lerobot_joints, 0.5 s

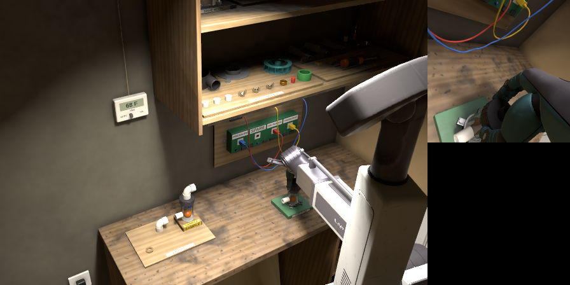R joints -13 88 88 -29 -63 54, 708 75 120, 1 0 -100, 83 -55 1, 47, tips 19 16 122, 24 75 123, 7 80 123, -8 29 64, -17 31 57. Torso joints 695. Base. Camera -612 549 1160, 84 -10 -53, -11 -99 0
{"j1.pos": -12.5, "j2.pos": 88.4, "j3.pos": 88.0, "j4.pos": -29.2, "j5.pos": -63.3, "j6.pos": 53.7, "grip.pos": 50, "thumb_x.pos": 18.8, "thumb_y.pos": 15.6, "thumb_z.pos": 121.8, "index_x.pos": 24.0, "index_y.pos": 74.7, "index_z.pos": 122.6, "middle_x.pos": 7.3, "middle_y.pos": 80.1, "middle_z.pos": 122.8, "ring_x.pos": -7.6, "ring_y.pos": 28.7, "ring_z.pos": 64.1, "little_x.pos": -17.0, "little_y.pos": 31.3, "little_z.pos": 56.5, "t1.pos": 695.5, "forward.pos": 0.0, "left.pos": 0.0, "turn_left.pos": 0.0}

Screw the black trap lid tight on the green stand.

{"j1.pos": -14.7, "j2.pos": 88.2, "j3.pos": 112.8, "j4.pos": -35.3, "j5.pos": -74.5, "j6.pos": 71.9, "grip.pos": 33, "thumb_x.pos": 18.8, "thumb_y.pos": 23.5, "thumb_z.pos": 120.8, "index_x.pos": 23.0, "index_y.pos": 69.7, "index_z.pos": 122.6, "middle_x.pos": 5.7, "middle_y.pos": 68.9, "middle_z.pos": 121.1, "ring_x.pos": -7.8, "ring_y.pos": 28.7, "ring_z.pos": 62.7, "little_x.pos": -16.5, "little_y.pos": 31.4, "little_z.pos": 57.2, "t1.pos": 695.4, "forward.pos": -0.1, "left.pos": -0.1, "turn_left.pos": 0.0}
